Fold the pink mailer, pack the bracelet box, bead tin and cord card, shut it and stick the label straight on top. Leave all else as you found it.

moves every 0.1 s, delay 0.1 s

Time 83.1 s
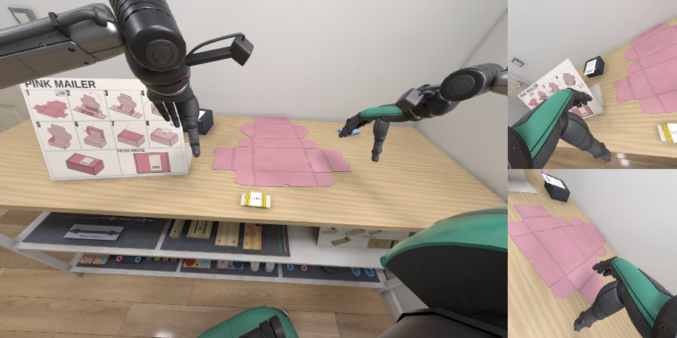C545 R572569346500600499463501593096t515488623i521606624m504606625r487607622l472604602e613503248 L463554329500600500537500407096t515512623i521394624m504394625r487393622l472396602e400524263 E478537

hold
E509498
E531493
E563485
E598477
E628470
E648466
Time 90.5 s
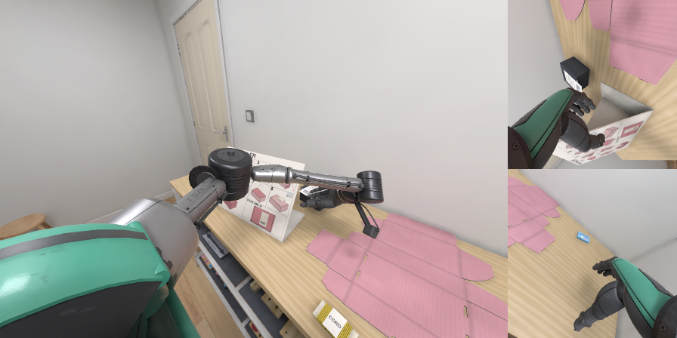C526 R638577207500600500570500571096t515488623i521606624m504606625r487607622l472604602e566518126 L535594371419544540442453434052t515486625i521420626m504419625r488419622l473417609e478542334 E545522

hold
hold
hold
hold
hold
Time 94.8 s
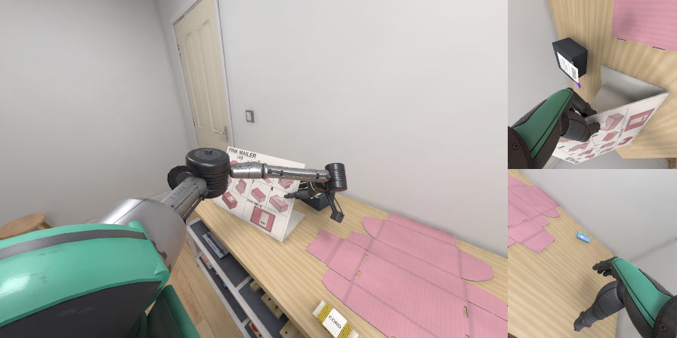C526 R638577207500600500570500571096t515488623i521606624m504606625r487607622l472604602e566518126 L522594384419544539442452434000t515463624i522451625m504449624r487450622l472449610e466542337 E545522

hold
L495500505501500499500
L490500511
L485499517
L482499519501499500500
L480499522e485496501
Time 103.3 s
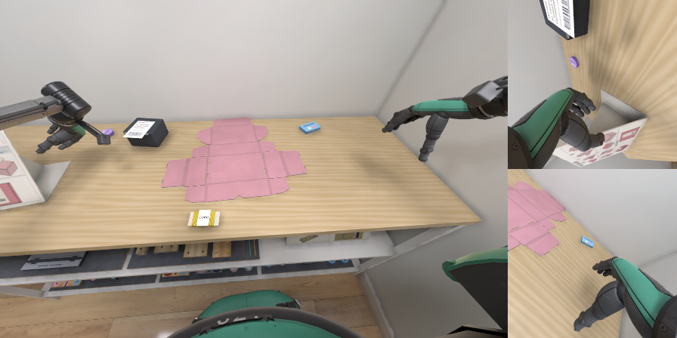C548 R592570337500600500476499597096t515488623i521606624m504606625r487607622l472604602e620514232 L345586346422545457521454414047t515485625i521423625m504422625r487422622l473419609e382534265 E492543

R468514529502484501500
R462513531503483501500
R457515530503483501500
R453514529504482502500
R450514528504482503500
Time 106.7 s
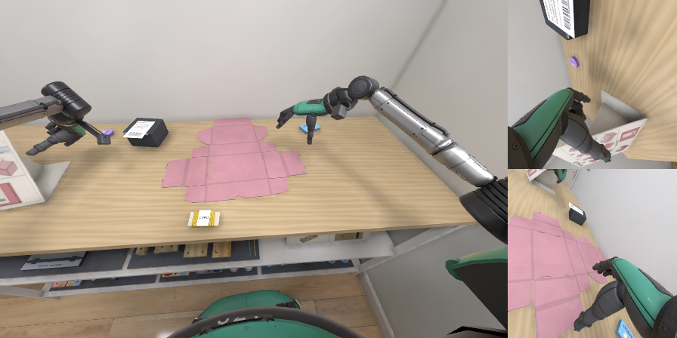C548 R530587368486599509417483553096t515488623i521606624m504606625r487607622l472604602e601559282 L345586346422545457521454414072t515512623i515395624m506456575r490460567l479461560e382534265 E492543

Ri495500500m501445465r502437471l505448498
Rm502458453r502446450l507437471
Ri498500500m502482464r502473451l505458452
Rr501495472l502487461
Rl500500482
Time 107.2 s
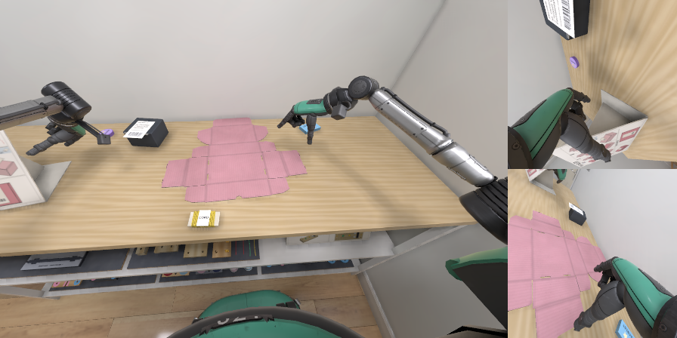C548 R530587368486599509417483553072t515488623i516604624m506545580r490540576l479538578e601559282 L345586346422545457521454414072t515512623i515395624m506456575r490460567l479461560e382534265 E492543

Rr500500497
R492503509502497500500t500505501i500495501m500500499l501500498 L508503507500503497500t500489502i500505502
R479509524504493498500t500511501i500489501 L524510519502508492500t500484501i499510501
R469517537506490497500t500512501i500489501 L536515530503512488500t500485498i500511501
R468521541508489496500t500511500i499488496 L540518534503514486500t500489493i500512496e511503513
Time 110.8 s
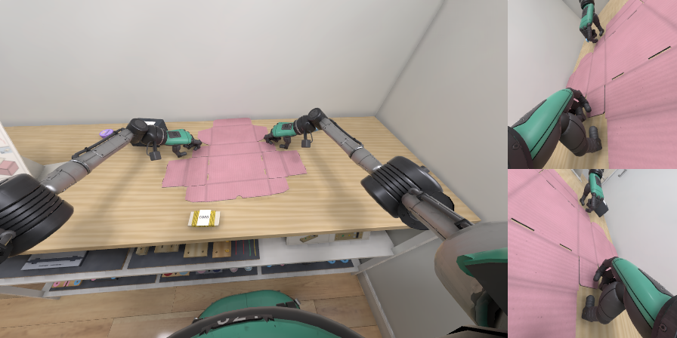C548 R520622394489596525405482525018t516524606i517570607m506544574r490540566l478539560e567568299 L429623382503596526415517450017t515475605i517430607m506456574r490460566l479461560e406560280 E492543

R495505503 L508502504t503502503
R493505502 L511501504t503502503
R491505501 L511501504
R490505500 L510502503
R489505500t501501501 L509503502
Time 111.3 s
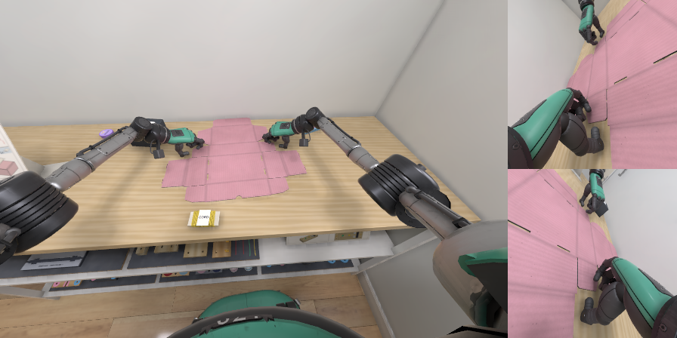C548 R518622395489596525405483526022t517520607i517570607m506544574r490540566l478539560e565567300 L432622383503596526415517450019t517477607i517430607m506456574r490460566l479461560e407560281 E492543

R491505499500500501500 L507502501501500499500t501500501
R494504499500500502500t501502501 L506501501501500498500
R497501499501500505500t501502501 L503498501502500495500
R498496499502500509500 L503494500504500492500t501498500
R498491499503500512500t502503500 L503489500506500489500t501497499
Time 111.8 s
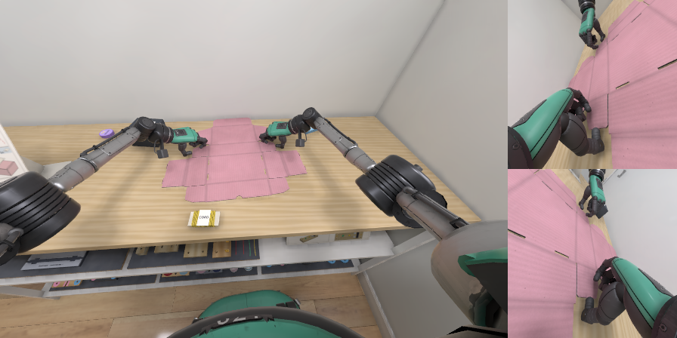C548 R515622395487596525405480525021t516521607i517570607m506544574r490540566l478539560e564568300 L435622384506596527415519450021t517479608i517430607m506456574r490460566l479461560e408560281 E492543

R496485499503500514500t502504499 L504484500507500488500t501496498
R493481498503500513500t502504498 L506480500507500489500t501495498
R490479498503500511500e507504495 L510479500506500490500
R485481497502500507500e506501497 L515480501t502494497
R480484497 L520484502t503493498
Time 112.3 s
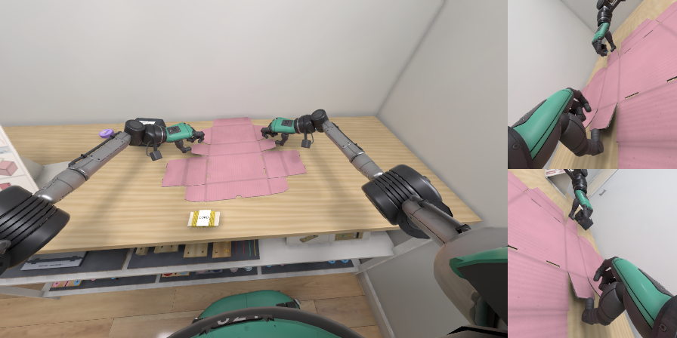C548 R513614394469590530411461524021t515521607i517570607m506544574r490540566l478539560e568571296 L436614384522590537420538453022t516480607i517430607m506456574r490460566l479461560e403564277 E492543

R476491497t504504500 L524489503500501499500t504493498
R473498497499500502500 L527497503500501498500t504495500
R469504496500499505500 L529503503502502495500e508505503
R467510495501497508500t505500503 L530508504503502493500t504501503
R467516495502496509500t505496504 L529510505504502491500t503504504
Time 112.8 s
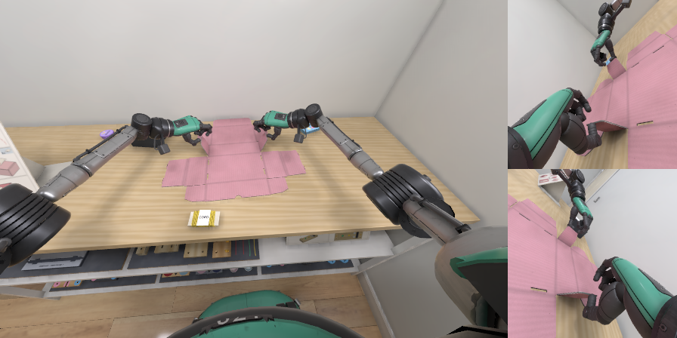C548 R503607394464588531413456524013t516528602i517570607m506544574r490540566l478539560e567571298 L446608386527588539422543456012t517470603i517430607m506456574r490460566l479461560e404563279 E492543

R470509497503497510500t502497501 L528505504505503491500t501503502
R475508495502497508500t501498501 L525508501505504493500t500503502
R479511495501497507500t499499500 L522510500503503495500t499502501
R484513496501497504500 L517513501502503497500t499502501
R487515498t498499500 L513515501t498502500
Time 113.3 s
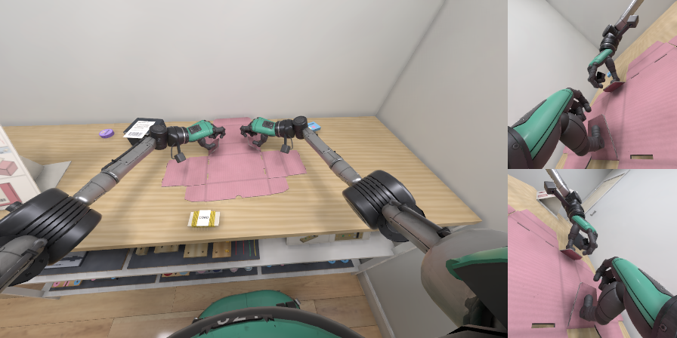C548 R489613391450581531419444517018t520523607i517570607m506544574r490540566l478539560e557575296 L460612387539581543426556463017t519475607i517430607m506456574r490460566l479461560e414569280 E492543

R492513499500498500500 L508514501500502499500
R494510499t499500500 L505510500
R497508499500499500500t499500500 L502505501500501500500
R500504500500499500500 L500501501500501501500t501500500
R504494501499499499500 L495491501499501502500
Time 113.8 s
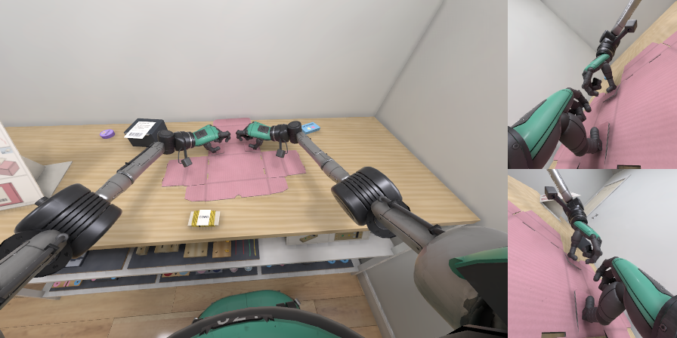C548 R486616391449581530419444514019t516523606i517570607m506544574r490540566l478539560e552574299 L464616388542580542425557465019t516477607i517430607m506456574r490460566l479461560e420569283 E492543

R509482501499498498500t501501500 L490479498498501502500t501499499
R514471497498496497500 L486470493497503503500
R518469492496494495500 L485469487495507504500
R521472487493491494500 L484472483492510504500e483477503
R521477486492488493500 L484478482490512504500
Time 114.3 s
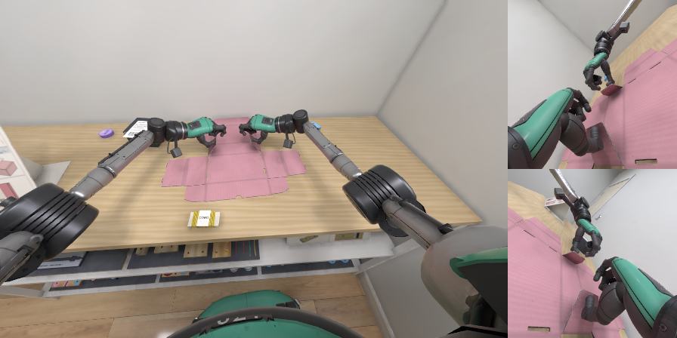C548 R491607388452584525415448512018t517524606i517570607m506544574r490540566l478539560e559572298 L459607384539584537421551467018t517476606i517430607m506456574r490460566l479461560e412566280 E492543

R514487491494491496500 L489487488493509503500
R506495496497496498500 L495495495
R501500499
hold
hold
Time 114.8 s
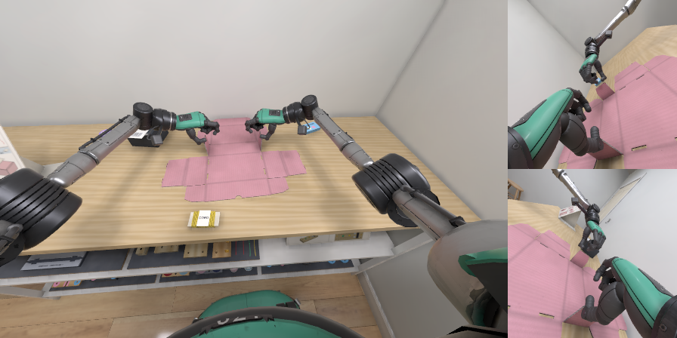C548 R497602384456589513411455506018t517524606i517570607m506544574r490540566l478539560e562567300 L455601379539589524415545472018t517476606i517430607m506456574r490460566l479461560e409559282 E492543

hold
hold
R503500491499507498500e524511488 L509503492500501508500t500503500i500497500
R506500481498514496500 L517505483500503516500t499509502i499492501
R509501472497518495500 L523505477501504520500t498514509i498487509
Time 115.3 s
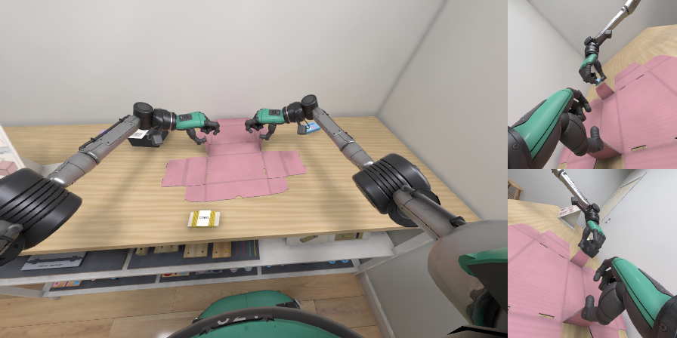C548 R497601383457589514411456509018t517524606i517570607m506544574r490540566l478539560e565568299 L456602378537590524414543472019t517477606i517429607m506456574r490460566l479461560e408559281 E492543

R508499472497519495500 L522504477501504520500t498515515i498484517
R507500472496519495500 L519507478500503520500t498517515i499483515
R506500473496518496500 L515511480499502520500t502518510i500485508
R504501473496518496500 L512517484498502518500t503517502i501486500
R502502473496518497500 L510521488498501515500t501511499i501491498e506491507
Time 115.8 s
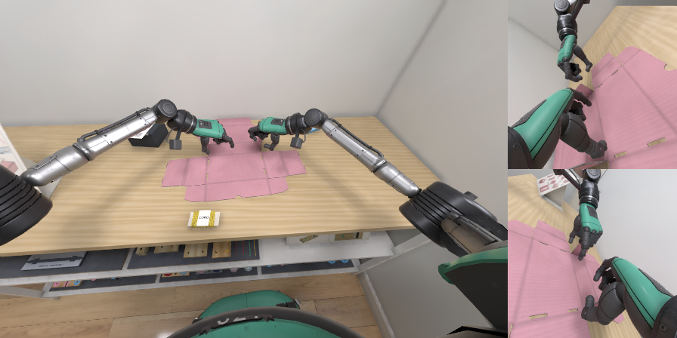C548 R501602370471594520415465539018t517524606i517570607m506544574r490540566l478539560e586573286 L464606367505597523403510477056t515501624i515404625m506456574r490460566l479461560e402554280 E492543

R499504473496519498500 L507523493499500510500t498506499
R497507473496519498500 L505523497499500505500
R494509473496519498500 L502521500
R493509473496519499500 L501518500
R493509472496519499500 L500511500
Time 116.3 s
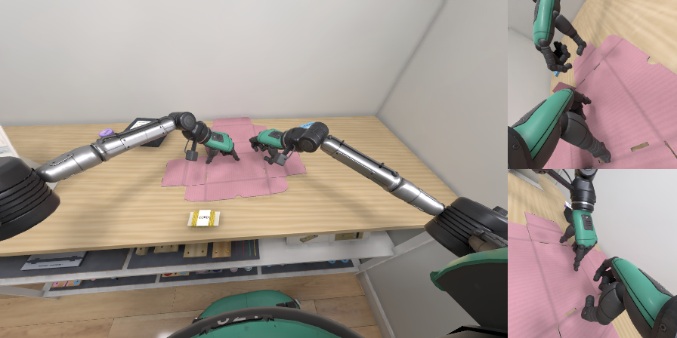C548 R501605357482596521430472566018t517524606i517570607m506544574r490540566l478539560e593575278 L467616364490597520403495478070t515512623i515399625m506456574r490460566l479461560e405553282 E492543

R494509472496520499500e493516489 Li500495498
R494510473496520499500 Li500494498
R493511474496519499500
R490514473496519499500 Li500493498
R487516473496519499500 Li501495498
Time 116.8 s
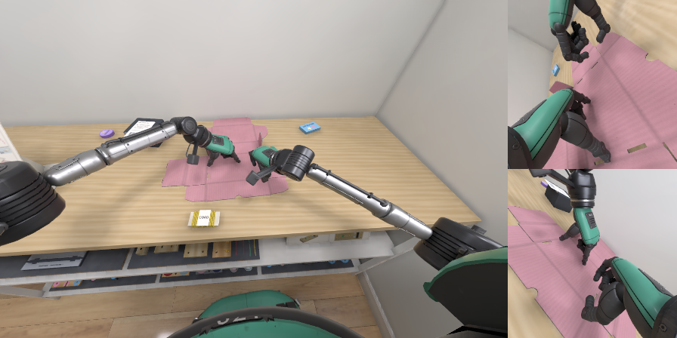C548 R498610343490598520456478587018t517524606i517570607m506544574r490540566l478539560e589584273 L467619364491597521403496478071t515512623i515396624m506456574r490460566l479461560e406555282 E492543

R485517473497519499500 Li501496499
R484518475497517498500
R487518480497513498500 L501502500500500501500
R491517487498508499500 Li501500500
R496515494499504500500 Li502500500
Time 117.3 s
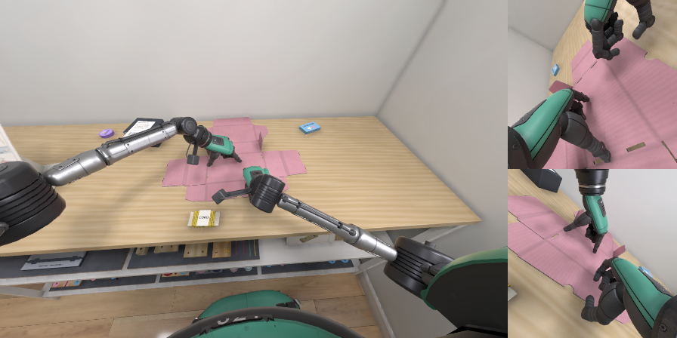C548 R492618330497599516483483597018t517524606i517570607m506544574r490540566l478539560e576594268 L467619364491597521403495478073t515512623i515392623m506456574r490460566l479461560e406555282 E492543

R499514498 Li502500500
R501509500 Li502500500
hold
Li501499500
Rt500499501 L499502500
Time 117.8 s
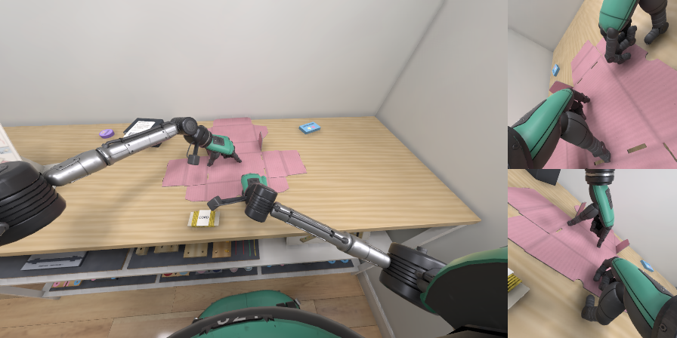C548 R491623328497599516487484598017t517525605i517570607m506544574r490540566l478539560e574596266 L467619364491597521403496478072t515512623i515394624m506456574r490460566l479461560e406555282 E492543

hold
Rt500498502 L499503500i502501500
L500506500i502502501
L500507500
hold
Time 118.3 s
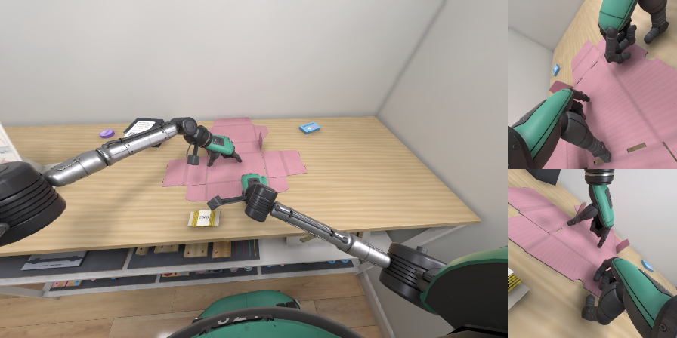C548 R491623328497599515487484598017t517525606i517570607m506544574r490540566l478539560e574596267 L467619365491597522403496478073t515512623i515392623m506456574r490460566l479461560e406555282 E492543

Rt500497502 L500507500i502503501
hold
Li502504501
L499507500i502504502
L499509500
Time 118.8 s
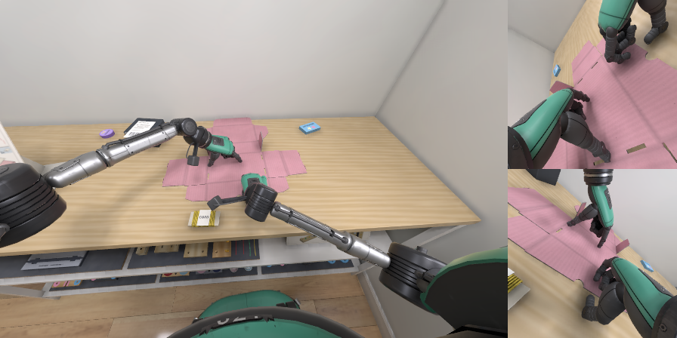C548 R491623329497599515487484598017t517525606i517570607m506544574r490540566l478539560e574596267 L467619365492597522402497478073t515512623i515393623m506456574r490460566l479461560e406556282 E492543

Rt501496502 L499511500i502505502
L500512500
R500503504501500500500 L500513500i502505502
R500502508502500500500 L499514500t501500500
R499501511503500500500 L499515500i503506502
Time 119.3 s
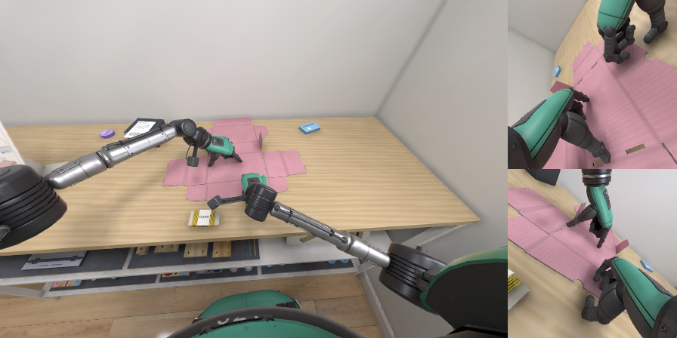C548 R491622329497599516487483598018t517523607i517570607m506544574r490540566l478539560e574596267 L467620365493597523402498478073t514513623i514393623m506456574r490460566l479461560e406556282 E492543

R499502512503500500500t501498501 L499515501
R499502511504500500500t500499501 L499516501t502499500
R500502509504500501500t500500501 Lt502498501
R500501507504500501500 Li504506503
R501500506505500501500t501502500 Li504507503
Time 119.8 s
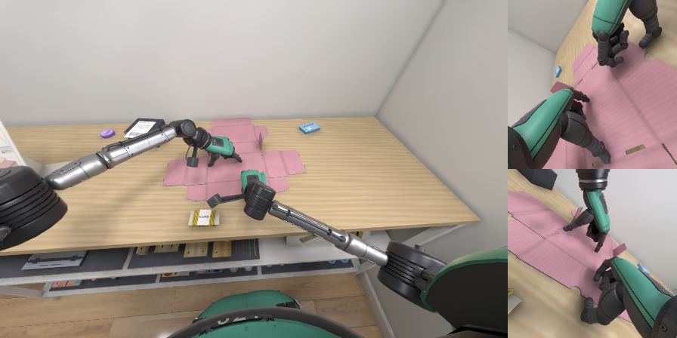C548 R490622333496597522487478597021t517520608i517570607m506544574r490540566l478539560e574596268 L468620365494597523402499478073t514513622i514393623m506456574r490460566l479461560e406557282 E492543

R501499506505500500500 L499517501t503498501
R501498505506500500500t501504499 Lt503497500i505507502
R500496506506500501500t500505498
R500495506507499501500t500506497e505498500 Lt505497500
R500495506507499501500t500507497e505497501 Lt502497501i505508503
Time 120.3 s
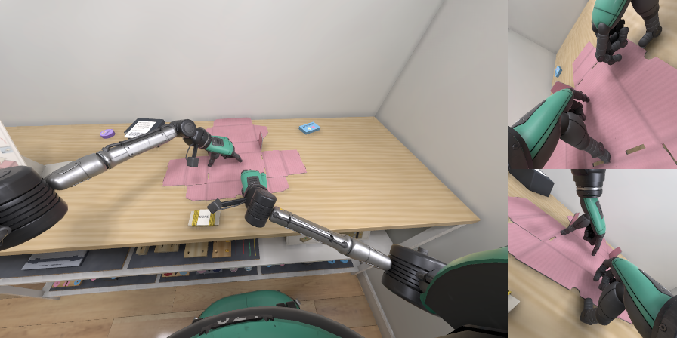C548 R490620333496595531488469594022t517519608i517570607m506544574r490540566l478539560e575596267 L467620366494597523402500478073t514513622i514393623m506456574r490460566l479461560e406557282 E492543

R500495506507500501500t500508497 L499517499t503498501i505510504
R500494506507500501500t500508497 Lt502498501i505512504
R500494507507500501500t501509496 L499518499t504498500i505514504
R500495507507500501500 Li506515504
R500495508507500501500 Lt505497501i506515505
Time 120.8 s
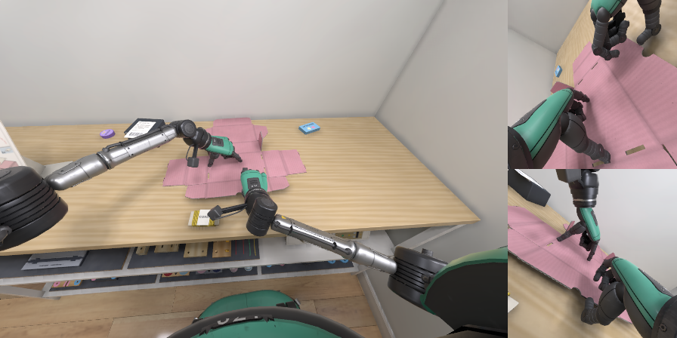C548 R490617333494591541488458590021t516521607i517570607m506544574r490540566l478539560e577596266 L468620366495597523402500478073t515513621i514394623m506456574r490460566l479461560e406557282 E492543

R500495508507500501500t501508498 Lt501497501
R500494509506500501500 Lt498496501
R500495510504500501500 Lt503497501
R500495511503500500500t501507499 L498519500i507514504
R500495511
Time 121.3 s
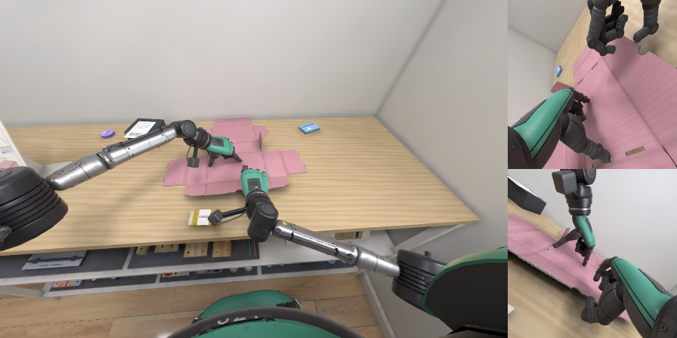C548 R490614334493587549489450586019t516522606i517570607m506544574r490540566l478539560e578596265 L468620366494597524403500478072t515513621i514395624m506456574r490460566l479461560e405557283 E492543

R500495511502500500500t501506500 Lt502496501
Rt501506500 Lt501496501i507514504
Lt499496501
Lt503496502
Li507514504
R500502509 Lt501496502
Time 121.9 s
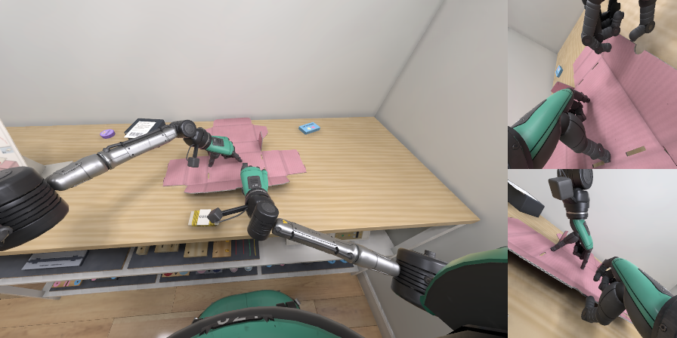C548 R490612335493586551489449585019t516523606i517570607m506544574r490540566l478539560e578595265 L468620366495597524403500478072t515513621i515395624m506456574r490460566l479461560e406557283 E492543

Lt498495501i507514504
Lt503496501
Rt502506500 Lt502496501
Lt501496502
R500502510 Lt499496502i507514504
R500501512500501500500 Lt503496502
R500501515 L497520499
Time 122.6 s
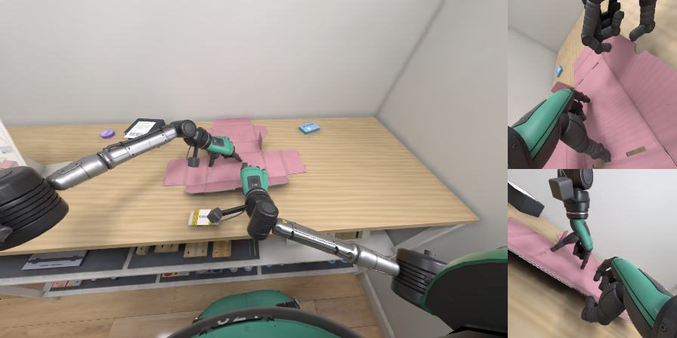C548 R490612335493586551489449585019t516523606i517570607m506544574r490540566l478539560e578596265 L468620366494597524403500477072t515512622i515395624m506456574r490460566l479461560e406557283 E492543

R500500517
R500500518
R500498520499501499500 Lt506496501i508514504
R500498521497501499500 Lt505496501
R501499525494500498500t502503503 Lt503496501
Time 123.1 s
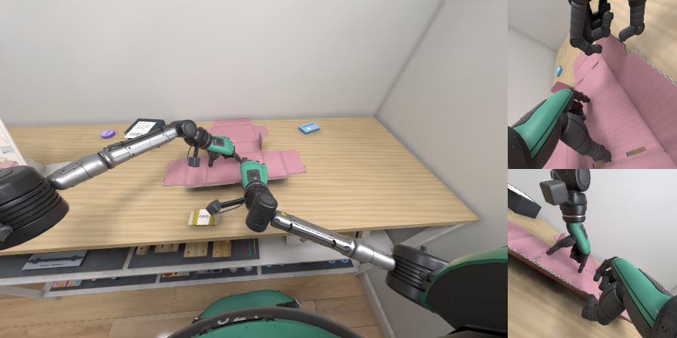C548 R489609339493586550489449585016t517526603i517570607m506544574r490540566l478539560e576595267 L468620366494597524403499477072t516513622i515395624m506456574r490460566l479461560e406557283 E492543

R502500528491500498500
R506502533490500498500t502500505e496491519
R510505536492500499500t500497506e500490517
R515508538t499494506e504491513
R514506536499500500500t498495504e504493509
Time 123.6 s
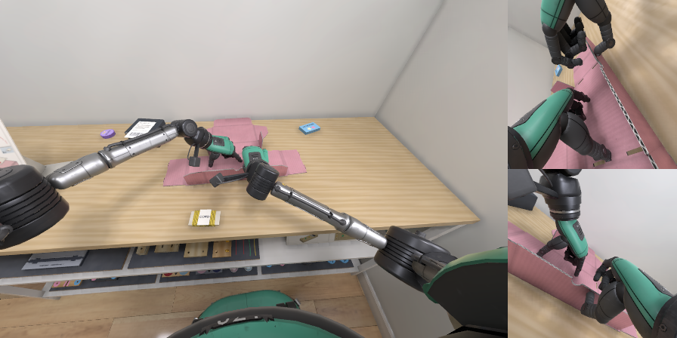C548 R492607349495592539488461591015t519527606i517570607m506544574r490540566l478539560e574592275 L468619366493597523403499477072t517512623i516394624m506456574r490460566l479461560e406556283 E492543

R511505533t498498501e502494508 L497520498
R507508531t497499501e499495507 L497519498i506515504
R504511526t497500500 L498518498
R502510521t497501499
R500507514
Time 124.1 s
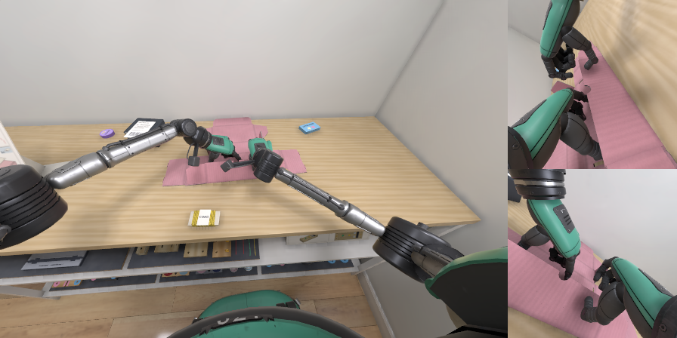C548 R495610362495592539488461591020t517522608i517570607m506544574r490540566l478539560e574590278 L468619366494597523403499477072t517512623i516394624m506456574r490460566l479461560e406556282 E492543

R501504509500500500500t498502499 Lt502495501
R502498504498500500500t499502499 Lt502496500i506515504
R505491498496501499500t499503499
R511483489492502499500 Lt503497500
R517478480489504499500
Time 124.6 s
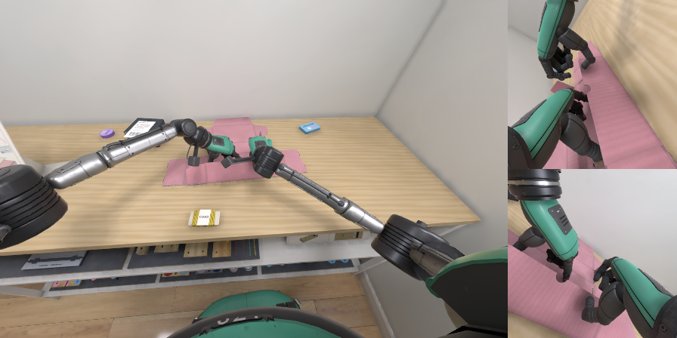C548 R496608361496593536489464593018t516523606i517570607m506544574r490540566l478539560e573589279 L468619366494597523403499477071t517512622i516394624m506456574r490460566l479461560e406556282 E492543

R525478473486506499500t500502500 Li505515504
R528482471486506499500t501502500e515493499
R520490481490504499500t502500500 L497519498t502496501
Rt501499500
hold
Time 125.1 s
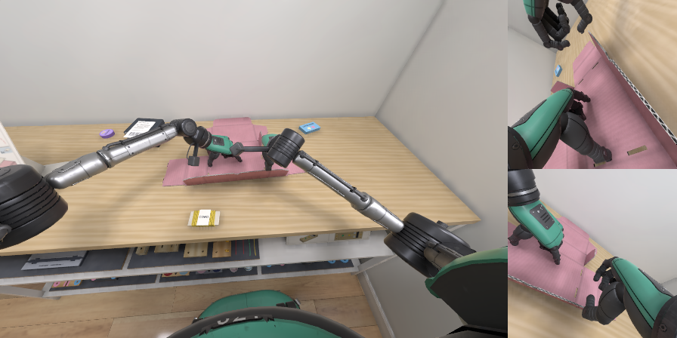C548 R506600349499598518496482598016t517525606i517570607m506544574r490540566l478539560e579587279 L468619366493597523403499477072t517512622i516394624m506456574r490460566l479461560e406556282 E492543

L497518498i505514504
Lt501496501
hold
Li504514504
R500502504
R500502505
hold
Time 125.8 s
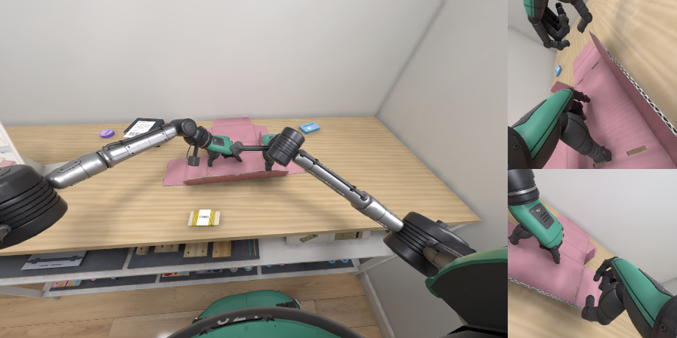C548 R506600349499598518496482598017t517524606i517570607m506544574r490540566l478539560e579586279 L468619365493597523403499477072t517512622i515394624m506456574r490460566l479461560e406556282 E492543

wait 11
Lt501496501
hold
hold
hold
hold
hold
hold
hold
hold
hold
Lt500496501
hold
hold
hold
L497518499i505514504
Lt500496500
hold
hold
hold
